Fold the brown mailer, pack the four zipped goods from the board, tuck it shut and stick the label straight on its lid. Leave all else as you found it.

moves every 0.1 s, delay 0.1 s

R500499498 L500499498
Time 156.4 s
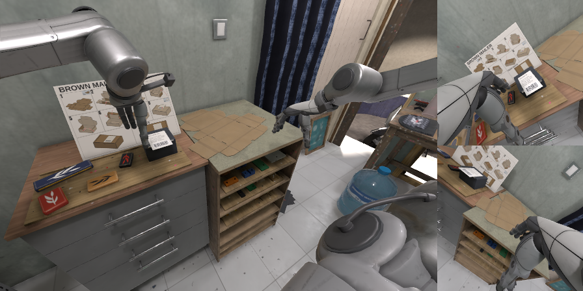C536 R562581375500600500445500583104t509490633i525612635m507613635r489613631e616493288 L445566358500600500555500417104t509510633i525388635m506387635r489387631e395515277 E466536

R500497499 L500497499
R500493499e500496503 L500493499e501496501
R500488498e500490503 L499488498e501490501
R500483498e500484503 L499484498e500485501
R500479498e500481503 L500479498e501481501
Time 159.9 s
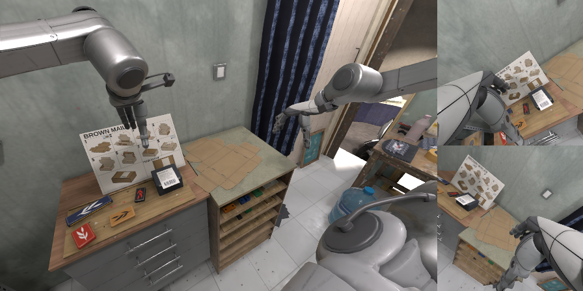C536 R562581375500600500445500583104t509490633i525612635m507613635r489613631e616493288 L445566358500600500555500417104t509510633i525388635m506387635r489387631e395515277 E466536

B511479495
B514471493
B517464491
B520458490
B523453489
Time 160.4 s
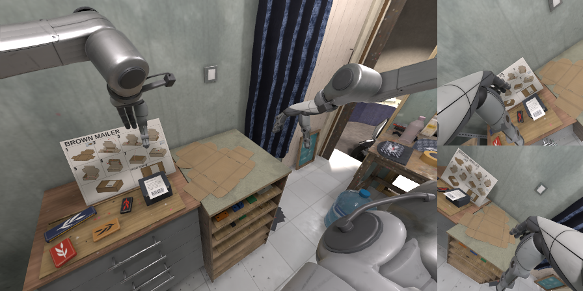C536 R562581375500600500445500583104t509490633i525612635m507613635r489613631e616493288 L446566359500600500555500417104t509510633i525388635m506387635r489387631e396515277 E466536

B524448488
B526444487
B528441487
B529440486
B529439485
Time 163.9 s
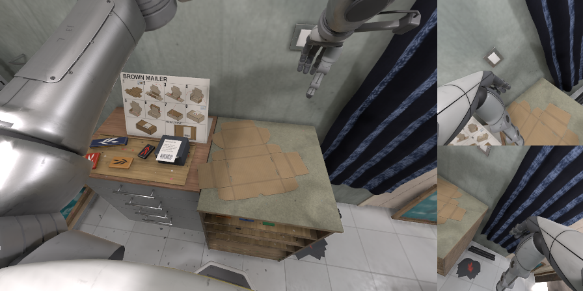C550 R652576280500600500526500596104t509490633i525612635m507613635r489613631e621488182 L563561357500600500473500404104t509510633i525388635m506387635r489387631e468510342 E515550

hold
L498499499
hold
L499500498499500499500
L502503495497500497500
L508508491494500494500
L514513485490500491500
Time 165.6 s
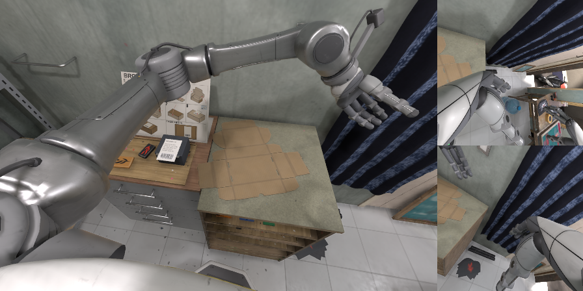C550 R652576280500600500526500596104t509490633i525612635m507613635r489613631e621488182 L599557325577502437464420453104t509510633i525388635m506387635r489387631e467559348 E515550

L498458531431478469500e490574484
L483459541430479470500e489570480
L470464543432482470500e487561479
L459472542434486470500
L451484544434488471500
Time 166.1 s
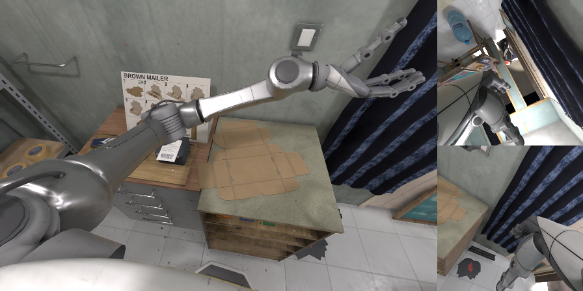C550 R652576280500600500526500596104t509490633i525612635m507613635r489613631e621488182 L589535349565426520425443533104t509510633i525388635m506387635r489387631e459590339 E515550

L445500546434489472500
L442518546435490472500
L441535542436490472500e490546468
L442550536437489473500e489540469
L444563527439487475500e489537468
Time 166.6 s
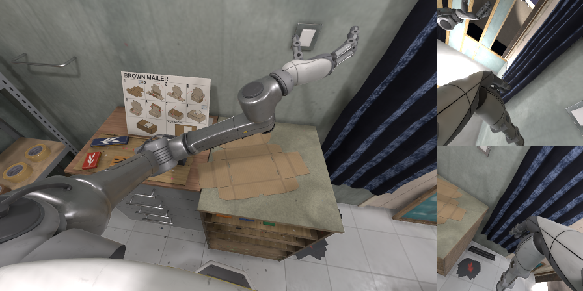C550 R652576280500600500526500596104t509490633i525612635m507613635r489613631e621488182 L562546374530471591411525537104t509510633i525388635m506387635r489387631e452607329 E515550

L446575518441485477500e491536465
L447585509443483480500e491534464
L449592501446480483500e491531463
L451593491450478485500e492528462
L453588481454477488500e494525463
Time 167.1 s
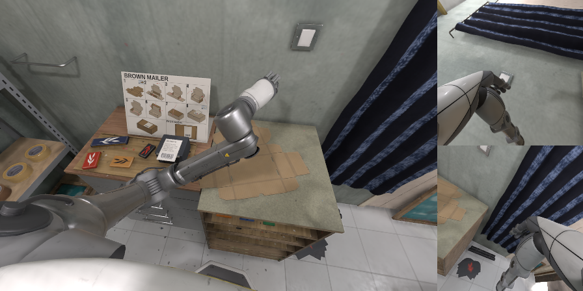C550 R652576280500600500526500596104t509490633i525612635m507613635r489613631e621488182 L534593381508561579429559461104t509510633i525388635m506387635r489387631e445625311 E515550

L456580473458477491500e495522465
L460570468463478493500e496518468
L465558465468480495500e497514472
L470548466473482497500e498511476
L475538469477485499500e499508480
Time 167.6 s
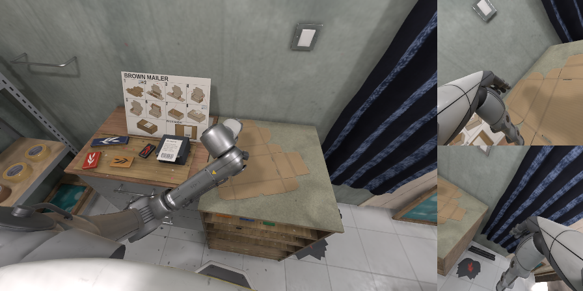C550 R652576281500600500526500596104t509490633i525612635m507613635r489613631e622488183 L513633364501597524462522410104t509510633i525388635m506387635r489387631e440637293 E515550

L480529473482488500500e499506484
L485520479487491500500e500504489
L489512486491494500500e501503493
L494505493495497500500e501501498
L498501497
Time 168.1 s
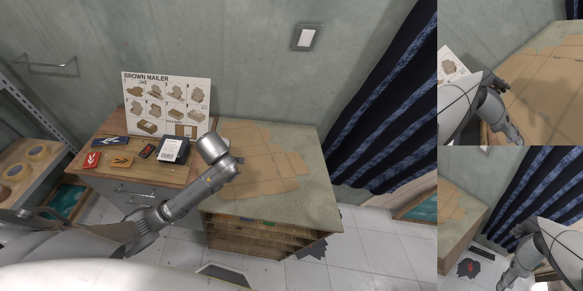C550 R652576281500600500526500596104t509490633i525612635m507613635r489613631e622488183 L505645352500600498479498402104t509510633i525388635m506387635r489387631e439640284 E515550

hold
hold
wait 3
L497499499
hold
L498499499
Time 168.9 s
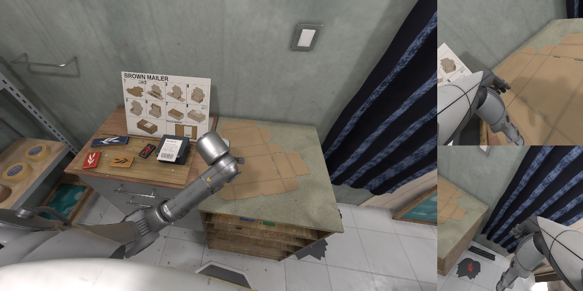C550 R652576281500600500526500596104t509490633i525612635m507613635r489613631e622488183 L504645352500600497479497402104t509510633i525388635m506387635r489387631e439640284 E515550

hold
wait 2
R498500502501499500500
R496502507502497500500
R495505512502495500500
R493507518504493501500e516511511
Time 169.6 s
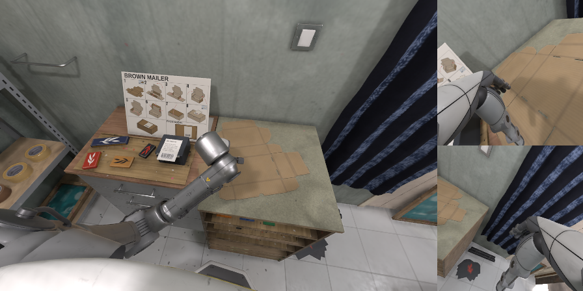C550 R652577283500600501524499597104t509490633i525612635m507613635r489613631e625491184 L504645352500600497479497402104t509510633i525388635m506387635r489387631e439640284 E515550

R491509524505492501500e519515513
R489512529507491501500e523521514
R487514533508490501500e526527516
R485515537509489500500e528531518
R483517540511489500500e529537521
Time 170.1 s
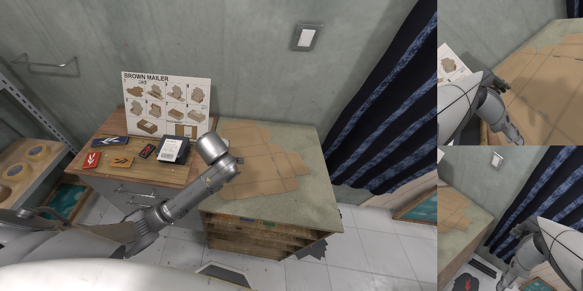C550 R647583296497599510509490599104t509490633i525612635m507613635r489613631e634498190 L504645351500600497479497402104t509510633i525388635m506387635r489387631e439640284 E515550

R482519542512489501500e529542523
R480521544512490501500
R478523546512491500500
R476524546513493500500
R475527545512494500500
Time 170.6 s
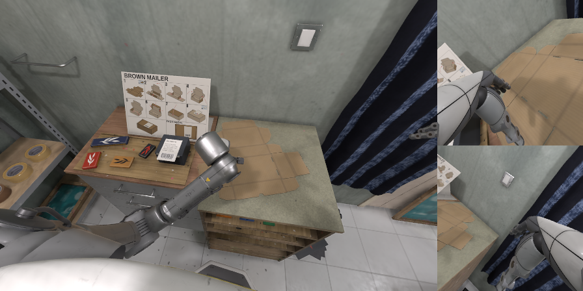C550 R638594320492595529490471595104t509490633i525612635m507613635r489613631e648521202 L504645351500600497479497402104t509510633i525388635m506387635r489387631e439640284 E515550

R473530543510496500500
R470533542509497499500e508568533 Le500500501
R467536538507497500500e501574531
R464541533504498500500e495574528
R462541531504499499500e488573530
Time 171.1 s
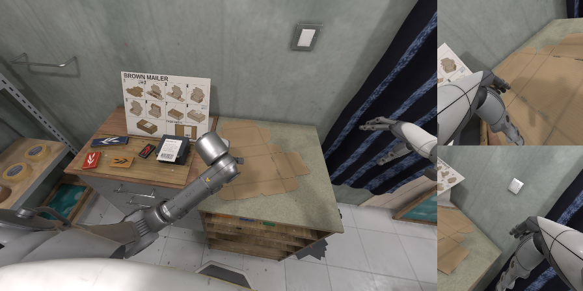C550 R624611344488589543483455588104t509490633i525612635m507613635r489613631e654555218 L504645351500600497479497402104t509510633i525388635m506387635r489387631e439640283 E515550

R461539529502500498500e481573529
R464533530500501497500e475569530
R470526529497503494500e470563532
R475520527494505492500e467556533
R476517522491504492500e463551533
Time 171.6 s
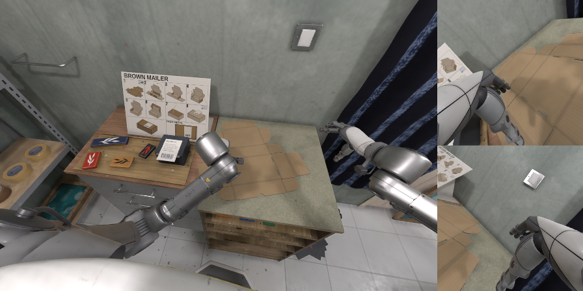C550 R605631362493590543481457588104t509490633i525612635m507613635r489613631e641596237 L504645351499600497479497402104t509510633i525388635m506387635r489387631e439640283 E515550

R474516515489501493500e461545532
R470517508487498494500e460539530 L499499499
R468516502486495495500e459534528
R467513498486492496500e460528525
R467510495487491497500e463523523
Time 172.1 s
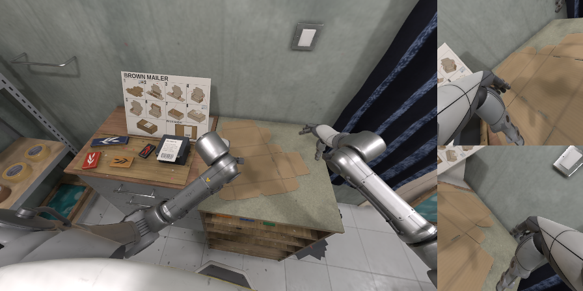C550 R593640367502597524477477594104t509490633i525612635m507613635r489613631e624613249 L504645351500600497479497402104t509510633i525388635m506387635r489387631e439640283 E515550

R469507493488491498500e466519520
R472505491489490499500e469515518
R476503491491490500500e473511515
R480502492493492500500e478508512
R485501493495494500500e484505510
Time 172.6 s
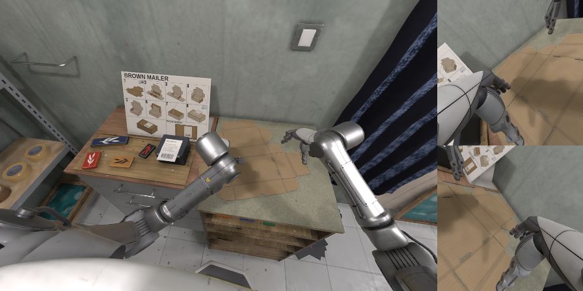C550 R577645362502600502458499591104t509490633i525612635m507613635r489613631e605624259 L504645351500600497479497402104t509510633i525388635m506387635r489387631e439640283 E515550

R489500495496495500500e489503507
R494499497e494501505
hold
hold
hold
hold
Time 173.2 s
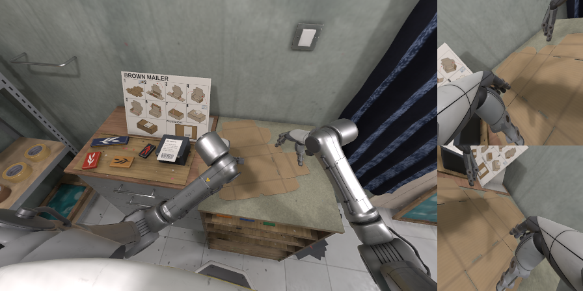C550 R573645361502600498453503588104t509490633i525612635m507613635r489613631e602625261 L504645351500600497479497402104t509510633i525388635m506387635r489387631e439640283 E515550

R499499498
R498498498
hold
hold
R499513499 L499513499e490499500
R499526499500500501500 L499526498e486500495
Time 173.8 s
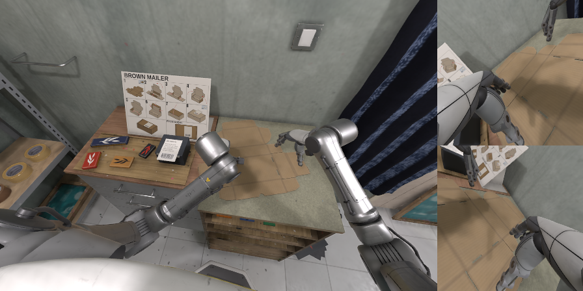C550 R573645361502600498453503588104t509490633i525612635m507613635r489613631e602625261 L505645351500600498479498402104t509510633i525388635m506387635r489387631e439640283 E515550

R499532498 L499532498
R499530498 L499530498
R499523498 L499522499
R499513499 L499513499
R499508499 L499509499
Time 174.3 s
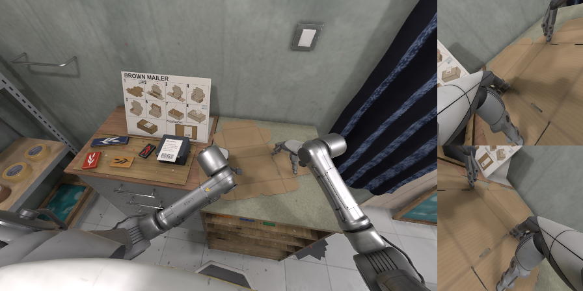C550 R573661360501600498453503588104t509490633i525612635m507613635r489613631e599629256 L504661351499600497479497402104t509510633i525388635m506387635r489387631e434641278 E515550

R500507498 L500507499
R504506493500503500500 L502506500500503500500
R507505487499506500500 L505505502499506501500
R510504483498509500500 L508504503498509501500
R511504480498510499500m500494502 L510504504498510500500m502500501
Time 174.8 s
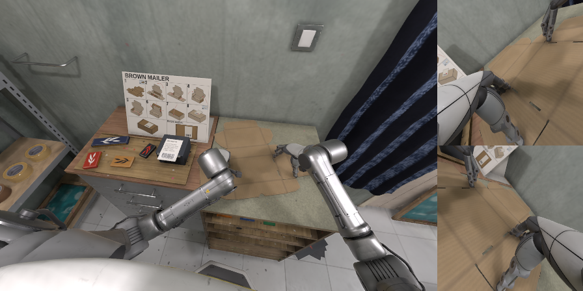C550 R575662357500600500460500592104t509490633i525612635m507618634r489613631e599631251 L506662352499600500472499404104t509510633i525388635m505387634r489387631e433641280 E515550

R512503477498511499500m499492502 L511504503498511500500
R513503475497511499500m499491502 L512504502497512500500m503500502
R512503475497511500500m499490502 L513504503497512500500
R511504476497511500500 L513504503497512501500
R510504477497511499500m500491502 L513504503497511501500m502502502
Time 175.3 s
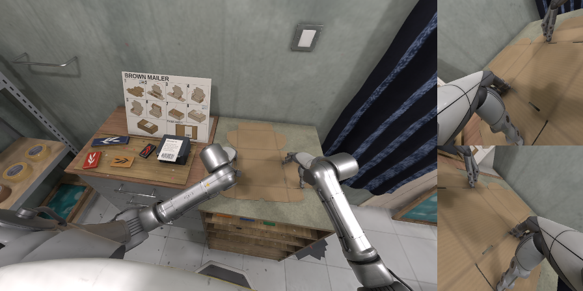C550 R581662345499600500479500598104t509490633i525613635m506615635r489613631e597636238 L513662355499600500454500411104t509510633i525388635m506385635r489387631e432639286 E515550

R509504479497511499500 L513504503497510501500m502503502
R508504481497509500500m500492502 L512504502497510500500
R506503483496508500500m499492502 L510503501497509501500m501504501
R504496489 L506497500e500494513
R502488495497502500500m499492502 L502489500
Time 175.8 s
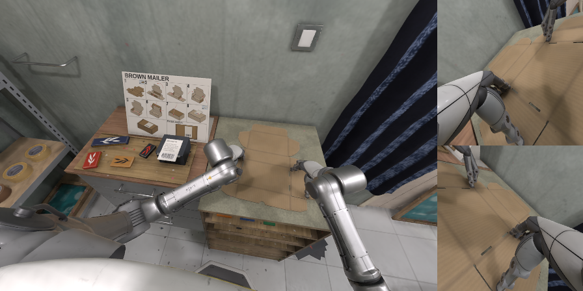C550 R584662337500600500493500600104t509490633i525613635m507612635r489613631e595638230 L518662356499600500441499419104t509510633i525388635m507386636r489387631e433637291 E515550

R501482499m500496501 L500481500
R499480498m500504499 L499479498m499499499
R499486498m501507499 L499486498
Rm500506499 Lm499498499
hold
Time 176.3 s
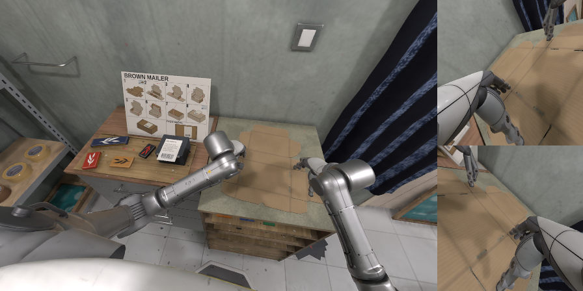C550 R584655336500600498494502600104t509490633i525613635m506611636r489613631e596637232 L518655355498600498441497419104t509510633i525388635m507388635r489387631e433635295 E515550

hold
hold
hold
Li499500500m499507500r500502500
L499499499i496500500m498535493r499521500
Li493500500m499559470r499555485
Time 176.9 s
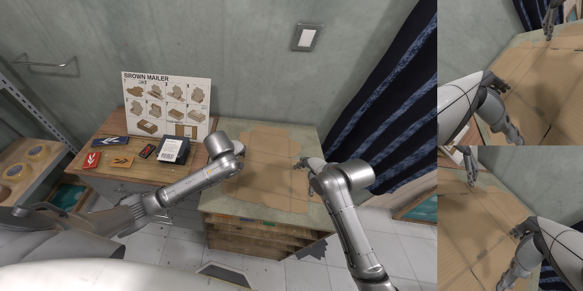C550 R584655336500600497494503600104t509490633i525613635m506612636r489613631e596637232 L518655355498600498441497419104t509510633i524388635m506391635r489388631e433635295 E515550

Li493500499m501554451r500564458
R499499499 Lm502530458r501546444
Lm501509477r502517456
Lm500502492
Lm500501494r501500493
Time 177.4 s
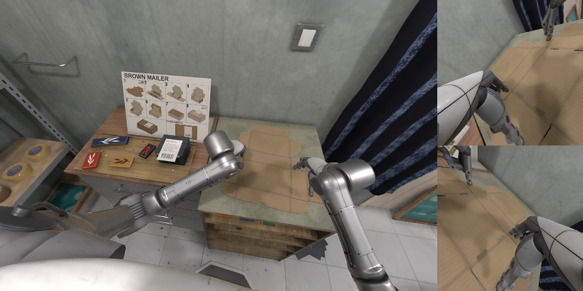C550 R584655336500600497494503600104t509490633i525613635m506612636r489613631e596637232 L518655355498600498441497419071t509510633i517392636m506453585r489457575e433635295 E515550

hold
Ri499500500m500493500r500498500 Lr500500499
Ri496500500m499468494r499479500
Ri493500500m499443471r499445485
Ri493500500m500446452r500436458
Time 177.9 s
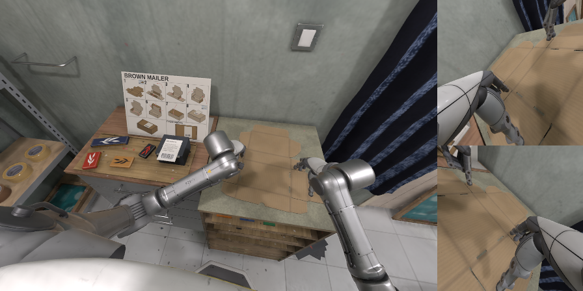C550 R584655336500600497494503600096t509490633i522613635m505592633r488601632e596637232 L518655355498600498441497419071t509510633i517392636m506453580r490457572e433635295 E515550

Rm503468457r501454444
Rm502490476r501483460
Rm500497492r501497483
Rm500499494r501499493
Rm500500495r501500494
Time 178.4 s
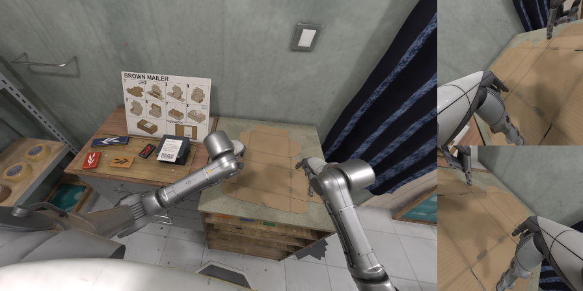C550 R584655336500600497494503600073t509490633i517612634m507547585r489543577e596637232 L518655355498600498441497419071t509510633i517392636m506453580r490457572e433635295 E515550

Rr500501496
R501498504499500500500t501505501i500492502 L504498496t501495501i499500500
R504496516498499500500t501508501i499489502 L514497487t501492501i499504500
R507495526496498499500t502511501i500487501 L522496480t502489501i500507500
R508494530496498499500t502510500i500489500 L526495478t502490500i500509500
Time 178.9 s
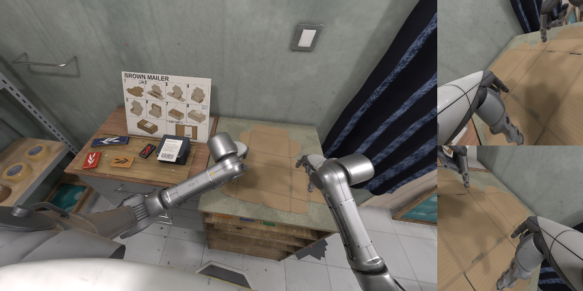C550 R586654340500600495493505600063t510496634i516604636m507547580r489543572e597636236 L522654352498600498441497419063t510504634i516395636m506453580r490457572e435635294 E515550

R508494530496498499500t502509500i500491497 L526495477t501490500i500509499e518502499
R507493529496498499500t502509497i500491494 L525495476t502491496i500509496e512497508
R506493529496498499500t502510493i499490491 L525495477t500493500i500507500m500500499r500500499e511494512
R506493529496498499500t503510490i500492492 L525495477t500499499i500500499m500499500r500499500e511492516
R507494530497499499500t502507492i500496495 L525495477500500499500t500497499i500502500e510489521
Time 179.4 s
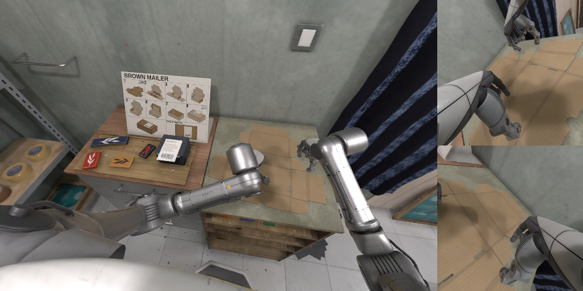C550 R590651356501599486489514598038t513512630i516586628m507547580r489543572e600629255 L536652340498600498441497419043t512490633i516408634m506453580r490457571e444635295 E515550

R507494530497499500500i500498496 L525495477t501484497i501516498m500500498r500500498e511487524
R507494529496498500500t501502497i500499498 L523498479t500499498i500501498m500500501r500501500e514488519
R507493529496498499500t500504502i501495499m500500499r500500499 L521502481t500494500i501506500m500500499r500500499e516494507
R507494529497498499500t499498502i500499500m500500499 L516507484t499509500i500491499m500500501r500500501e513500498
R507494529497498499500t500501499m500501500 L508512490e506503495
